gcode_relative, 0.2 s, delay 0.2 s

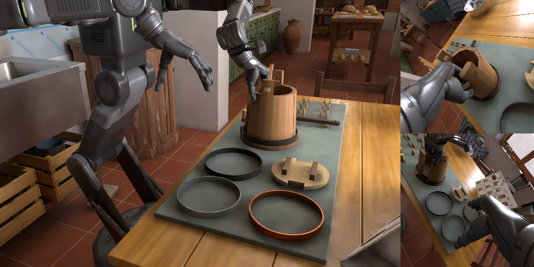R 370 -316 1093, 0 0 -100, 87 49 0, 96, tips 15 -12 123, 21 106 124, 4 106 125, -13 107 122, -28 104 102. L 473 7 979, 1 -6 -100, -49 -87 5, 10, tips 15 -35 124, 24 -59 125, 6 -59 125, -10 -42 56, -22 -41 51. Base. Camera 729 -1010 1315, -38 83 -41, 91 40 -2

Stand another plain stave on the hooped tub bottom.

T1 G91 G1 X-0.3 Y-0.2 Z0.0
T2 G91 G1 X0.0 Y0.0 Z0.0 A0.0 B0.0 C0.0 S0.0
T2 M100 (thumb) -1.1 5.6 2.1
T2 M100 (index) 1.0 -3.1 1.4
T2 M100 (middle) 0.5 -3.4 1.5
